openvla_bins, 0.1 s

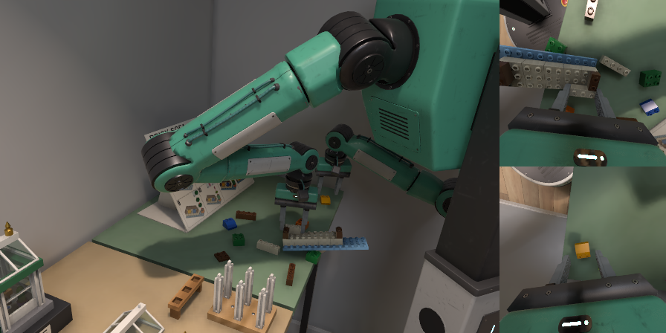R 267 81 1308, -6 83 56, -100 -5 -4, 50. L 120 169 1068, -6 92 38, -98 -12 13, 47. Base. Camera 608, 7 -92 -38

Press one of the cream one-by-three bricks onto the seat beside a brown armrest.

128 128 128 128 128 128 115 124 127 124 130 110 121 78 128 128 128
